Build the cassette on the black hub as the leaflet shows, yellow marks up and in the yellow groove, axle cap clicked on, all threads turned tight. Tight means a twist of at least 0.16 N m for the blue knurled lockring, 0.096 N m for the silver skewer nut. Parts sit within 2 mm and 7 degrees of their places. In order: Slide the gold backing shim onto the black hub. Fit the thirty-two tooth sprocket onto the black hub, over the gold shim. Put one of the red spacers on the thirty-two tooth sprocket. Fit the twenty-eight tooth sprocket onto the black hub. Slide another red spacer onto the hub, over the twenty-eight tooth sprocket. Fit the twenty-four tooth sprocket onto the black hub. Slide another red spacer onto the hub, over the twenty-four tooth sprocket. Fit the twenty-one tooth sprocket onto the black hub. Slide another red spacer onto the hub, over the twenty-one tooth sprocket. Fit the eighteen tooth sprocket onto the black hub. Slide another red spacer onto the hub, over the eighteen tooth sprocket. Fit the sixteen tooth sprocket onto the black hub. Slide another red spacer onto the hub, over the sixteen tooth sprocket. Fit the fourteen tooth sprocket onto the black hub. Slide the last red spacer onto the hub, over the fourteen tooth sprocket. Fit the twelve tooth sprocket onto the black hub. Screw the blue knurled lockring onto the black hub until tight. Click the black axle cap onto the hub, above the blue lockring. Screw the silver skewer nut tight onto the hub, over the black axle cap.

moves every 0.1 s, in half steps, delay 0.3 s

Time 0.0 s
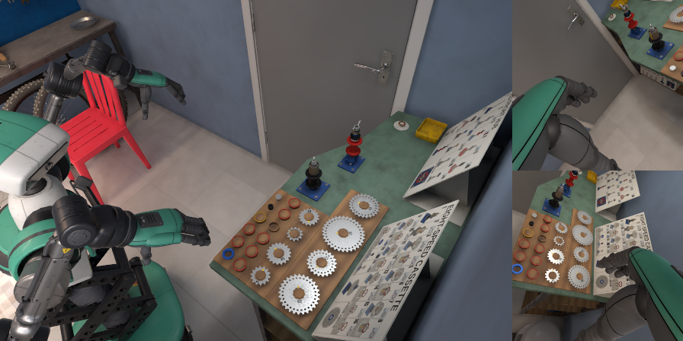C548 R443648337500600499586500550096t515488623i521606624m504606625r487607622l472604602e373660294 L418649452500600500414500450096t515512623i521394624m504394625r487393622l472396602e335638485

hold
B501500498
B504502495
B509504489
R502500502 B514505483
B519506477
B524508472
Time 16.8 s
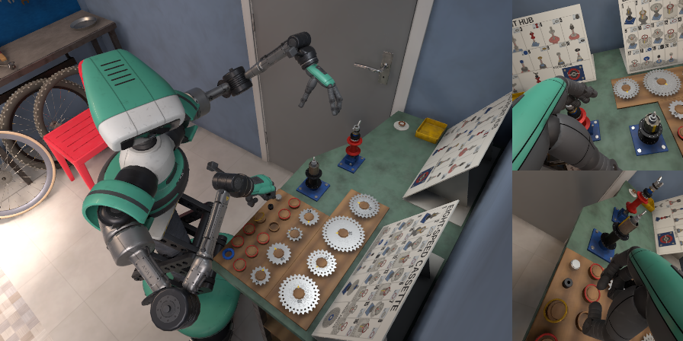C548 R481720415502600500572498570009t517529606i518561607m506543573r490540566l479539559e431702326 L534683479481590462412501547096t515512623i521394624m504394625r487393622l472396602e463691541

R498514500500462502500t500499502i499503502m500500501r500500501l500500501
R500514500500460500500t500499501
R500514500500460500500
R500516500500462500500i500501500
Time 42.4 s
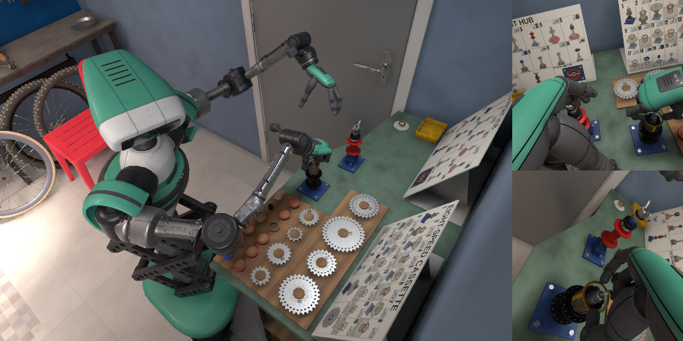C548 R527717447500600499576500565022t517521606i517572607m506544564r490542558l479541552e459689366 L534683479481590462412501547096t515512623i521394624m504394625r487393622l472396602e463691541

hold
R500504500
R500502500
R500504500
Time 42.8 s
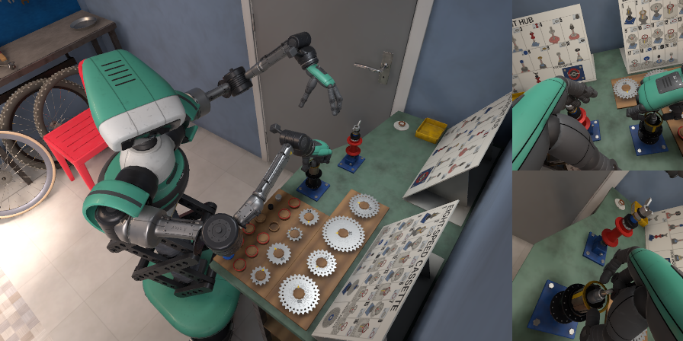C548 R528718446500600498576501565022t517521606i517572607m506544564r490542558l479541552e459689366 L534683479481590462412501547096t515512623i521394624m504394625r487393622l472396602e463691541

R502502500
hold
R500500500
hold
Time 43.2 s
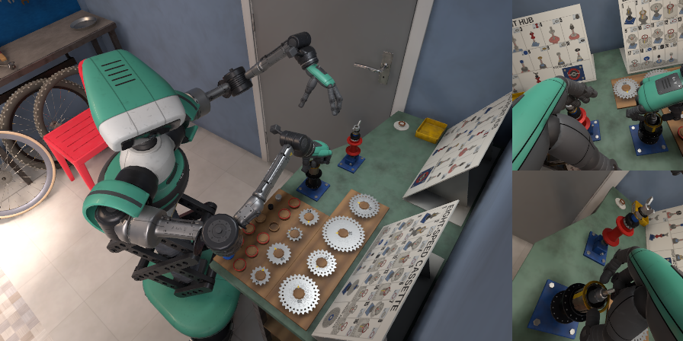C548 R528719446500600498576501565022t517521606i517572607m506544564r490542558l479541552e459689366 L534683479481590462412501547096t515512623i521394624m504394625r487393622l472396602e463691541

hold
Rt500502499i500498500
Rt499500500i500499500
Rt500499500i500501500
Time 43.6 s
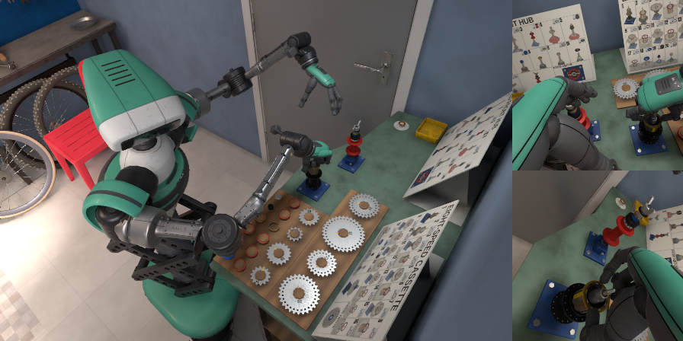C548 R528719446500600498576501565022t517521607i517572607m506544564r490542558l479541552e459690366 L534683479481590462412501547096t515512623i521394624m504394625r487393622l472396602e463691541

Rt500498500i500502500
Rt500497500i500503500
Rt499494501i499506501m500499504r500498503l500499503
R498498500m500500506r501497504
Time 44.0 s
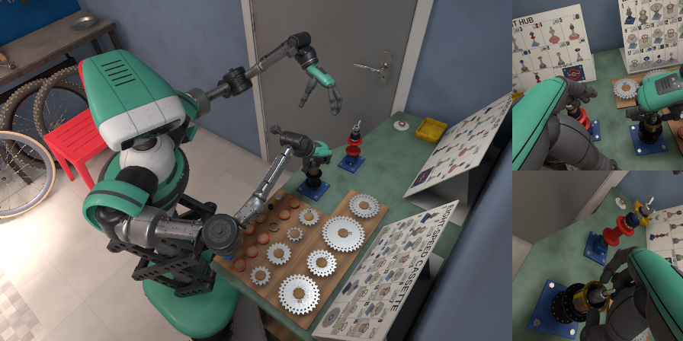C548 R528719446500600498576501565023t517520607i517573607m506544564r490542558l479541552e459690366 L534683479481590462412501547096t515512623i521394624m504394625r487393622l472396602e463691541

Rt499497501m500500506r500499506
Rm500500506l500500502
Rr500501503
Rm500500503r500500502l500500502
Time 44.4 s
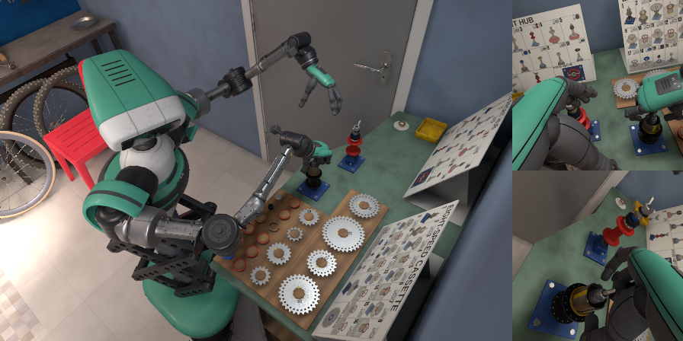C548 R528719446500600498576501565032t516515607i516578608m506544569r490540561l478540555e459690366 L534683479481590462412501547096t515512623i521394624m504394625r487393622l472396602e463691541

Rr500500502
Rm500500501l500500502
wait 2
Rl501500501 Lm500501500
Li498500500m500515500r500508501l500501501
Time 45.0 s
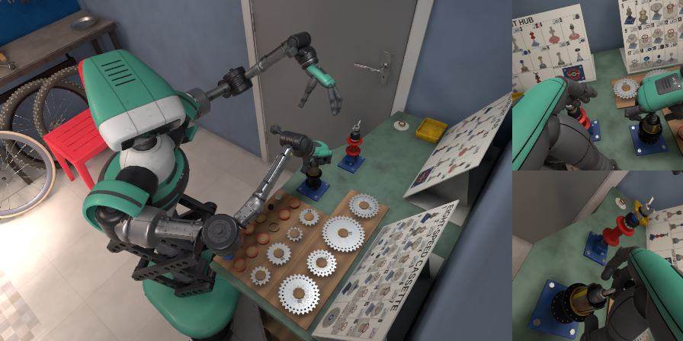C548 R528719446500600498576501565032t516514608i516579608m506544574r490540566l478540558e459689366 L534683479481590462412501547096t515512623i521394624m504394625r487393622l472396602e463691541

Rl501499501 Li496500500m500547485r500538496l502520507
Li495500500m501555465r502563471l505552498
Lm502542453r502554450l507562471
Li498500500m502518464r502527451l505541452
Lr501505473
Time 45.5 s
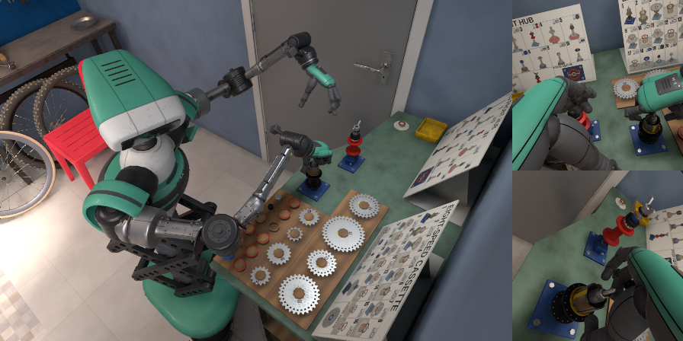C548 R528719446500600498576501565032t516514608i516579608m506544574r490540566l479539559e459689366 L534683479481590462412501547086t515512623i518395624m504427619r487419621l473408607e463691541

Ll500500485
Lr500499497l501500498
R500488500500502500500t499495507i499506508 L506502489t500495501i500505501l501500497
R500466500500506500500t499494509i499503508 L517510470t500489501i500511501
